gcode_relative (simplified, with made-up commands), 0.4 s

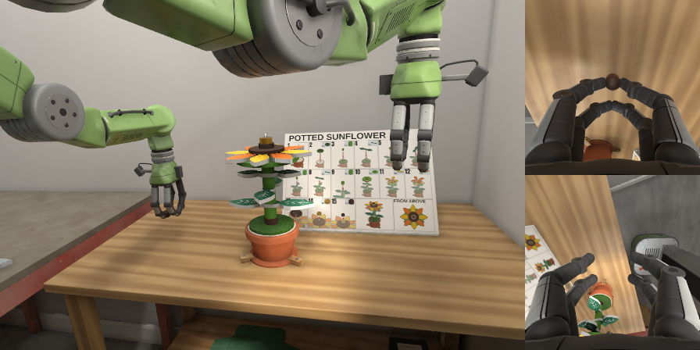R 455 -336 279, 0 0 -100, -100 1 0, 49, tips 18 -33 147, 18 32 147, -18 32 146, -18 -32 147. L 496 273 88, 1 1 -100, 97 26 1, 15, tips 18 15 145, 18 -15 145, -18 -5 141, -18 5 141. Base. Camera -102 -366 402, 84 47 -26, 47 -88 -7

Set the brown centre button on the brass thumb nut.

T1 G91 G1 X-0.1 Y-0.3 Z-0.1
T2 G91 G1 X4.2 Y-61.0 Z77.1 A0.0 B0.0 C0.0 S0.4
